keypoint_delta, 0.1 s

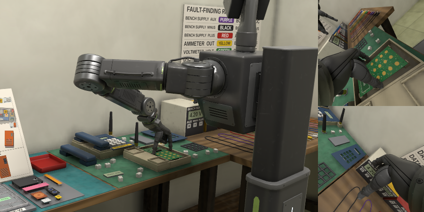R 218 359 1794, 0 100 0, -81 0 59, 81, tips 13 -10 103, 18 89 104, 3 90 105, -11 90 102, -24 88 86. L 35 489 1513, -1 100 0, -73 -1 -68, 51, tips 13 2 106, 13 -85 105, 5 -38 53, -8 -36 47, -18 -35 43. Base. Camera 526, 1 21 98, 100 -5 0

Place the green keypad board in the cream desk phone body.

R500500500500501500500501500t500500500 L499495500494500493508500505t499509497i501500500m500500501r500500500l501500500 B500500500
